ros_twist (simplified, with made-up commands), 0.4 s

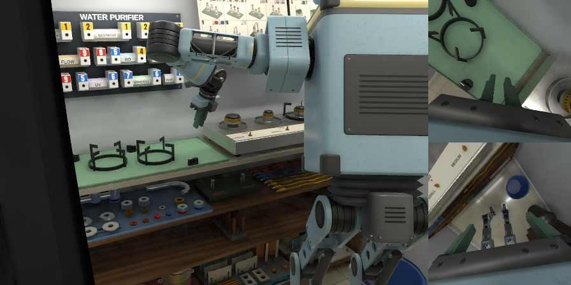R 310 -97 1053, 0 0 -100, 0 -100 0, 110. L 310 507 908, 20 28 -94, 81 -58 1, 19. Base. Camera -1009 421 1287, 95 2 -33, 2 -100 1

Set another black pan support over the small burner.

right_twist: {linear: {x: 0.000, y: 0.000, z: 0.000}, angular: {x: 0.00, y: 0.00, z: 0.00}}
right_gripper: {position: 0.110}
left_twist: {linear: {x: -0.155, y: 0.204, z: -0.029}, angular: {x: 0.00, y: 0.00, z: 0.56}}
left_gripper: {position: 0.019}
cmd_vel: {linear: {x: 0.000, y: 0.000}, angular: {z: 0.000}}
